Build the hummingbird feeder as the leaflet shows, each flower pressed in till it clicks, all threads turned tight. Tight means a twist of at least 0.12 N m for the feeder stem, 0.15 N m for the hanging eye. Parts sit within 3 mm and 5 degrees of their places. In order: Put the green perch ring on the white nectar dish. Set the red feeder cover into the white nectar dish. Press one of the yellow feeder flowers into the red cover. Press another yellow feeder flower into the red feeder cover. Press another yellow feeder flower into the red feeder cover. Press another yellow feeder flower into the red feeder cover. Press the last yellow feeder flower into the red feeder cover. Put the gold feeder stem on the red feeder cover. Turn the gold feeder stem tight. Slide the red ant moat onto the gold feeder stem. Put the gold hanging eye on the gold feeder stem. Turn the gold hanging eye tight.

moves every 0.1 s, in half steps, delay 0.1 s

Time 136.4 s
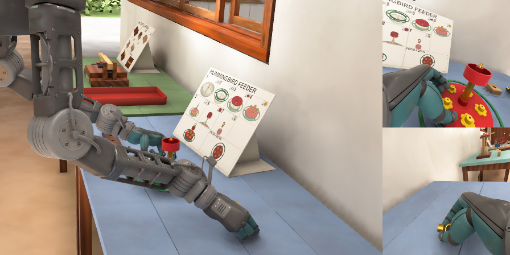C518 R546651515559571539555500416007t515529624i516558626m506544569r490540561e440577469 L486641595545563436414510450052t516486624i524420625m506419625r490460566e360579611

R498462497t501504499
R498474497m500500499
hold
R497496499 Lm497498502
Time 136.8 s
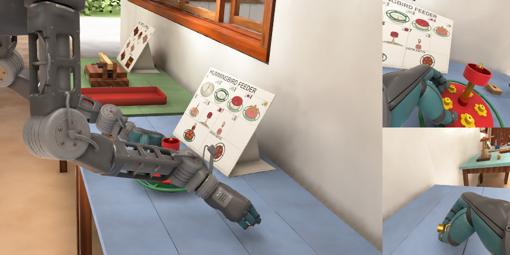C518 R546644515559571539555500416008t515528624i516557626m506544567r490541560e439576466 L486641595545563436414510450052t516487624i524420625m506420625r490460566e360579611

hold
hold
R484492512484488496500
R472482527467474492500 Lt492504500
R462474537461466489500
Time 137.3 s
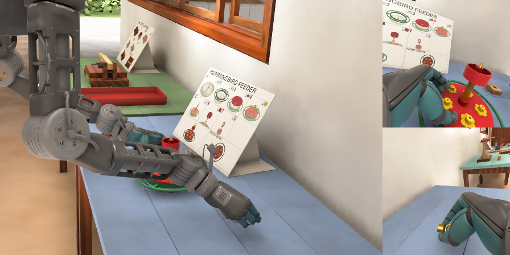C518 R546643516559571538557496418008t515528624i516558626m506544567r490541560e439576465 L486641595545563437414511450052t516487624i524420625m506420625r490460566e360579611

R461472540459466487500
R459472544459466487500
R459472544459466487500e505492481
R460470543459466487500e508492479
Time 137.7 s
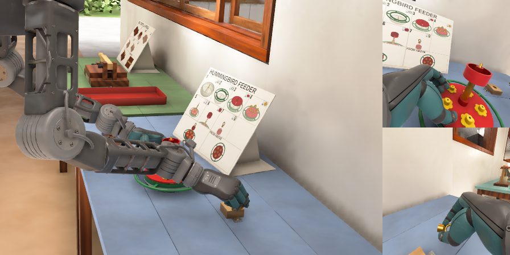C518 R538638524557577530573470439008t515528624i516557626m506544567r490541560e437575462 L486641595545563436414510450052t516487624i524420625m506420625r490460566e360579611

R461470544459466487500e510492482
R460472545459466487500 Lm497497501
R460472545461466489500t502505499i501497499m500500501r500500501
R458472546461466489500
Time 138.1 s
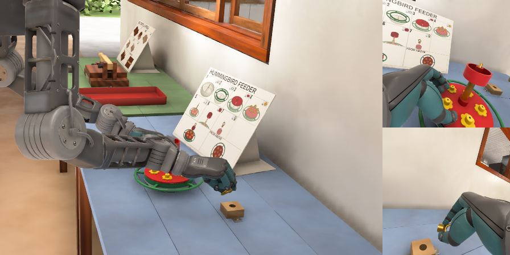C518 R531632532557579523580451465008t515528624i516557625m506544567r490541560e439573458 L486641595545563436414510450052t516487624i524420625m506420625r490460566e360579611

R458472546459466487500
R458472546459466487500
R458472546462466488500
R459472548462466488500
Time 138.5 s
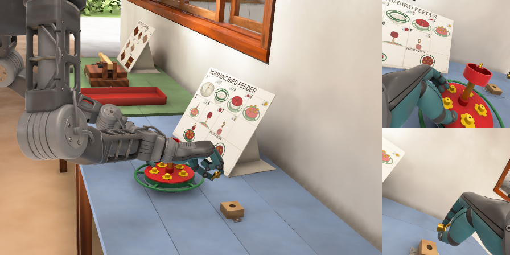C518 R522626543560579513579439505008t517528624i516558626m506544568r490541561e441572456 L486641595545563436414510450052t516486624i524420625m506419625r490460566e360579611

R458472546459468487500e520496495
R459470548459468487500
R456472547461466489500
R457474549461466489500
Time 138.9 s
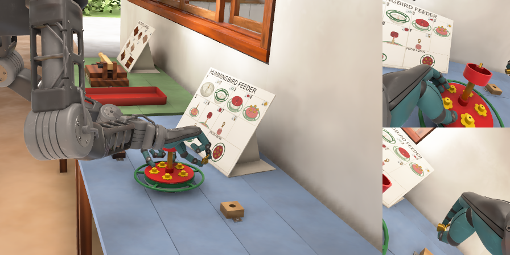C518 R515620551565576506570438536008t517528624i516558626m506544568r490541561e444571455 L486641595545563436414510450052t516486624i524420625m506419625r490460566e360579611

R456474547459466487500
R456474550459466487500
R455474549459466487500
R456474550461466489500e528504518
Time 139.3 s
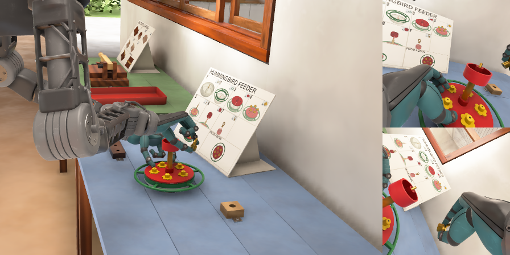C518 R506614563571571501549449571008t517528624i516558626m506544568r490541561e447571456 L486641595545563436414510450052t516486624i524420625m506419625r490460566e360579611

R456474550459466490500t499505499i500496499e531504524 Lm497498502
R456478550458466488500e529506529
R451486551459466487500e525508534
R454500547459466487500e527508537 Lt492505499
